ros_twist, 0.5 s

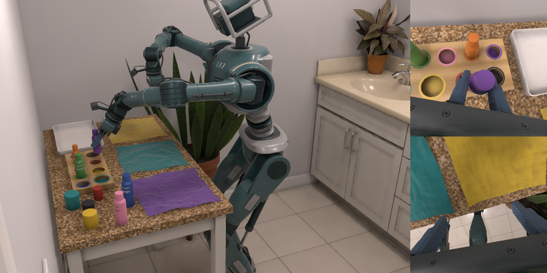R 365 -176 160, 0 0 -100, 11 -99 0, 110. L 619 82 98, 61 -8 -79, -15 -99 -1, 30. Base. Camera 478 1645 785, -17 -90 -40, -98 19 -1

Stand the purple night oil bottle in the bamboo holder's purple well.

right_twist: {linear: {x: 0.000, y: 0.000, z: 0.000}, angular: {x: 0.00, y: 0.00, z: 0.00}}
right_gripper: {position: 0.110}
left_twist: {linear: {x: 0.100, y: -0.079, z: -0.002}, angular: {x: 0.00, y: -0.01, z: -0.04}}
left_gripper: {position: 0.027}
cmd_vel: {linear: {x: 0.000, y: 0.000}, angular: {z: 0.000}}
